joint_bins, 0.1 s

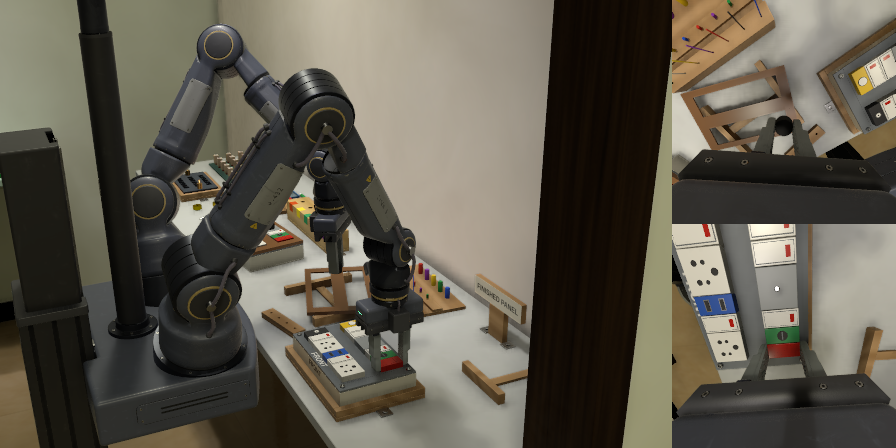R joints 3 29 -4 122 -36 33 -66, 375 -239 827, 0 0 -100, 100 1 0, 43. L joints -14 35 12 112 -35 46 12, 404 64 885, 4 -3 -100, -64 -77 0, 24. Torso joints 486. Base. Camera -195 -1366 1576, 36 86 -36, 92 -40 -2

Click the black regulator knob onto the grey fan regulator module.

127 125 129 128 129 131 128 125 128 128 128 128 128 128 128 2 128 128 128 128
